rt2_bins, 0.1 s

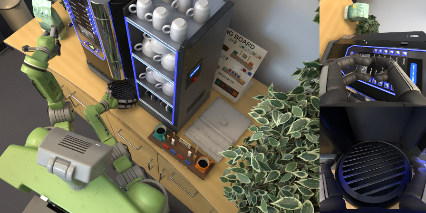R 582 274 38, 87 -11 -47, -13 -99 0, 126, tips 19 -92 135, 18 90 137, -18 91 136, -18 -89 137. L 487 480 520, 80 43 -41, 40 11 91, 0, tips 0 0 147, 18 -11 108, -18 -11 108, -18 11 108. Base. Camera -28 -318 1493, 39 23 -89, 47 -88 -2

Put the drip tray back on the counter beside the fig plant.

0 128 128 128 128 128 128 0 128 130 129 128 125 130 128 133 125 128 127 127 128 128 128 128 128 128 255 128 128 128 128 128 128 128 128 128 128 128 128 128 128 128
